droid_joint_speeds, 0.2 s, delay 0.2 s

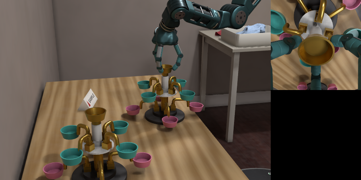R joints -23 39 70 -40 -101 -105, 573 138 214, 0 2 -100, -47 88 1, 54, tips 0 -35 152, 31 18 152, -31 18 152. Torso joints 786. Base. Camera 779 1456 598, -6 -94 -34, -100 7 -2

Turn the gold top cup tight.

[0.24, -0.30, 0.55, 1.18, 0.67, -2.03, 0.58, 0.000, 0.000, 0.000, 0.000, 0.000, 0.000, 0.000, 0.000, 0.000, 0.000, 0.000, 0.000, 0.00]
